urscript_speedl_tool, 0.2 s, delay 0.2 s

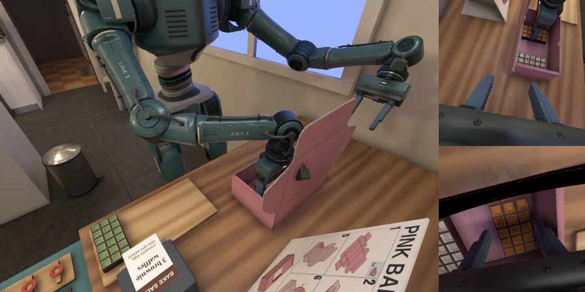R 127 460 389, -9 99 -6, -78 -10 -61, 69. L 388 304 504, -51 77 -39, -61 -1 79, 58. Base. Camera 514, -2 60 80, 100 3 0

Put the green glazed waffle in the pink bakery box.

speedl(in_tool([-0.025, 0.124, -0.090, 0.15, -0.02, -0.01]), a=5) # right
rq_move(61) # right
speedl(in_tool([0.000, 0.000, 0.000, 0.00, 0.00, 0.00]), a=5) # left
rq_move(122) # left
set_base([0.000, 0.000, 0.00])
